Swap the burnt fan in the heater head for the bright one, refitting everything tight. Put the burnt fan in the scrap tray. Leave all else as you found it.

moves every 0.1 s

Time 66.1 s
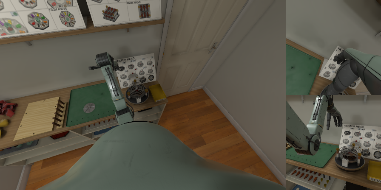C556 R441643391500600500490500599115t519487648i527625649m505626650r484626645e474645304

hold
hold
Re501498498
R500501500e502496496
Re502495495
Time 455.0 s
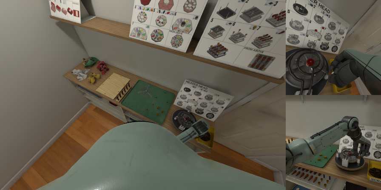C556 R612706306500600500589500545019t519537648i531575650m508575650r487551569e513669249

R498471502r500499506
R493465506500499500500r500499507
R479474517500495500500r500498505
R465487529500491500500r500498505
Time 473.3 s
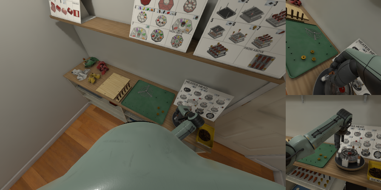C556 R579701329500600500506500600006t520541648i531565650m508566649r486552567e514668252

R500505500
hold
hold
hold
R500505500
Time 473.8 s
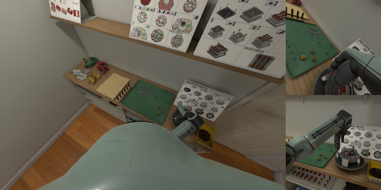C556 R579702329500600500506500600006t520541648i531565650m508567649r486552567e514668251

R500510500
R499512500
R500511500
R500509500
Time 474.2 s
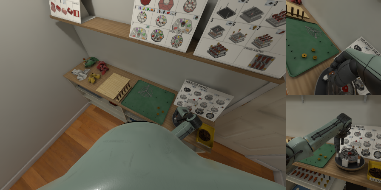C556 R579707329500600500506500600006t520541648i531565650m508567649r486552567e513669251

R500507500
R500504500
hold
hold
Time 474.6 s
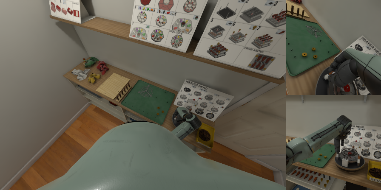C556 R579709329500600500506500600006t520541648i531565650m508566649r486552567e512669251

Rt499509498i499497499m499496498
Rt500503499i500499499m500498499
Rt500499500i500501500m501500500
Rm500501500
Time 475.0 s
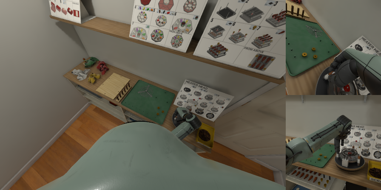C556 R579709329500600500506500600009t520539649i531566649m509567650r486552567e512669251

Rt500499500i500501500m500501500
R500499500i500501500m500501500
R500491500t500497500i500503500m500503500
R499481501t500493500i500510500m500510500r500499504
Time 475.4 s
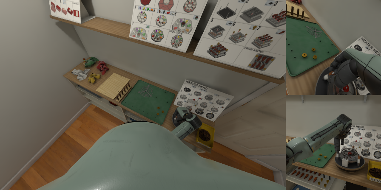C556 R579706329500600500506500600013t519537649i531568650m508570650r486552567e513669251

R498470504i500511500m500510500r500499506
R494465509500501500500t500497500i500508500m500506500r501499506
R483475523500503500500t500501500r501499507
R472491538500504501500t500502500r500499506
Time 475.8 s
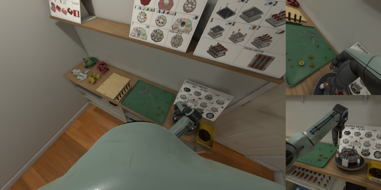C556 R573695336500600500510500600026t519533649i531578650m508578650r487550576e514668254

R467503546500504501500t500502500r500498505
R466510547500505500500
R467515546500505500500
R467516545501505500500
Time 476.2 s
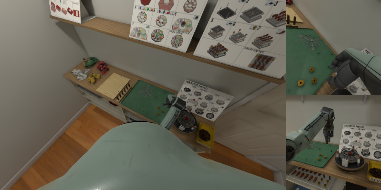C556 R559699356500600499517501599025t519535649i531578650m508578650r487548579e513668258

R467517545502505500500
R467519545501505500500
R467519545501504500500
R467518545501504500500
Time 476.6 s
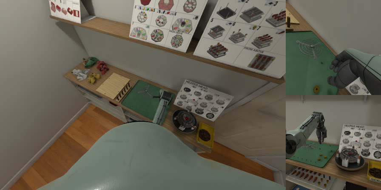C556 R544707376500600499524501597025t519535649i531578650m508578650r487548579e511666266

R468518545501505500500
R468518545502505500500
R467518545502505500500
R467518545501505500500
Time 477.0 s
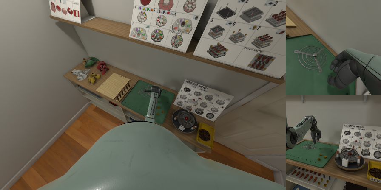C556 R530715395500600499531501595025t519535649i531578650m508578650r487548579e509663279

R468518544501504499500
R470517542501504499500
R473515537501504500500
R476513534501504500500
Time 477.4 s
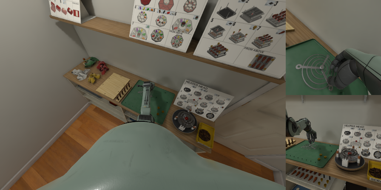C556 R517722413500600499537501593025t519535649i531578650m508578650r487548579e506654296

R480511527501503500500
R485508520502502500500
R492505512
R497502505
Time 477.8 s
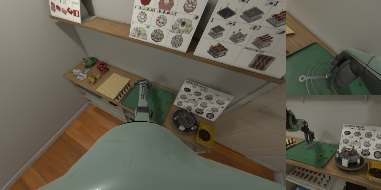C556 R512725421500600500539500592025t519535649i531578650m508578650r487548579e503647307

hold
R500500499
hold
hold
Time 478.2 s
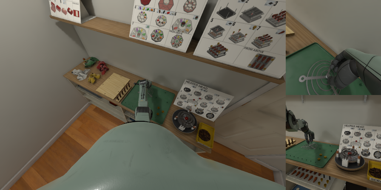C556 R512725421500600500539499592025t519535649i531578650m508578650r487548579e502647307

hold
R501507500500498500500
R502513499500497500500
R502515499500497500500
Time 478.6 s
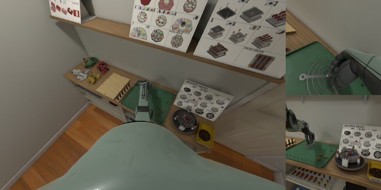C556 R512729420500600500537500593025t519535649i531578650m508578650r487548579e503646308

R500514499
R500512499
R500510500
hold
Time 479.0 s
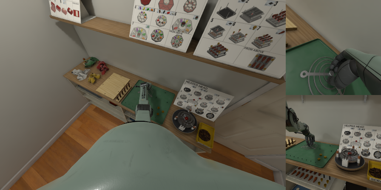C556 R512734420500600500536500593025t519535649i531578650m508578650r487548579e503644310

hold
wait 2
Rt500503500i500498500m500497500
R499501500t500505500i500496500m500495500
Rm500495500
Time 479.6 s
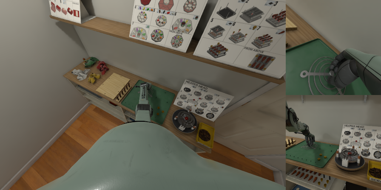C556 R512734420500600500536499593020t520537649i531576650m508575650r487548579e503644311

R500500500t500504500i500496500m500495500
Rt500499500i500496500m500501500
hold
Rt500502499i500501500m500498499
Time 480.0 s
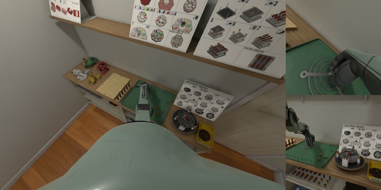C556 R512734420500600501536499593017t519537649i531572650m508574650r487548579e503644311

Rt501510497i499499499m499494498r500500499
Rt501513497i499496499m499493498r500500496
Rt501510498i499496499
Rt500510497i499495498m500494498r500500496
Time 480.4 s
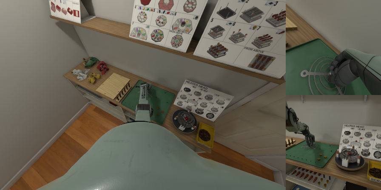C556 R512734420500600501536499593013t520540648i531573650m508572650r487548576e503644311

R500497500t500512497i499494498r500500497
R500493500r500500497
R500490500r500501497
R500489500m500493497r500501497
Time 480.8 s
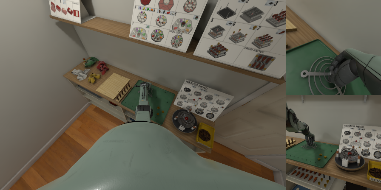C556 R512732420500600501536499593013t520541649i531573649m508572650r487548572e503645309

R500487500t500513496r500501497
R500487500t501515495i499493498m500492497r500501497
R500491500t501517494i499492497m500491496r500501498
R500495500r500502498
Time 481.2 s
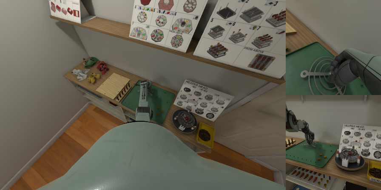C556 R512727420500600501536499593012t520541648i531572650m508572650r487550569e503647307

hold
hold
hold
hold
R506496494
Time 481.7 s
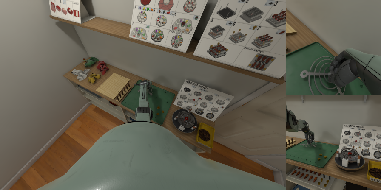C556 R512726420500600500536499593012t520541648i531572649m509572650r487551567e503647307

R513491487
R520487478499501500500
R526483473499502500500
R530480468500503500500
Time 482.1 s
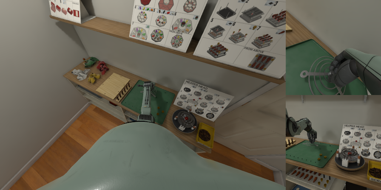C556 R522720410500600500538500593012t520541648i531572649m509572650r487551567e506654297

R534478465500503500500
R536477462499503500500
R537476461499503500500
R538476460499503500500
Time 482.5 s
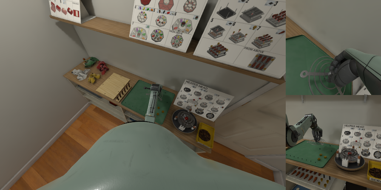C556 R538709394500600501542499591012t520541648i531572649m509572650r487551567e510662282

R539476460499503500500
R539476461499503500500
R538476461499503500500
R539479460499503500500
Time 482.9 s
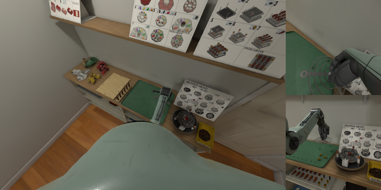C556 R554699376500600501546499589012t520541648i531572649m509572650r487551567e512665271

R540484458499503500500
R541490457499503500500
R542497456499503500500
R543500456499503500500
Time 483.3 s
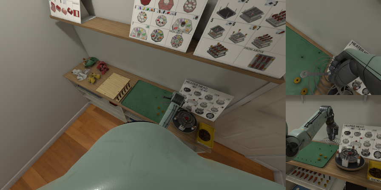C556 R572695357500600501550499587012t520541648i531572649m509572650r487551567e515667263

R542502457499504499500
R542502457499504499500
R541502456499503500500
R539501459499503500500
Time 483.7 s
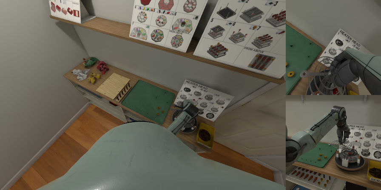C556 R591696338500600501554499584012t520541648i531572649m509572650r487551567e517667257

R536502463499503500500m499490496
R529502470499503499500
R520501479
R511500488
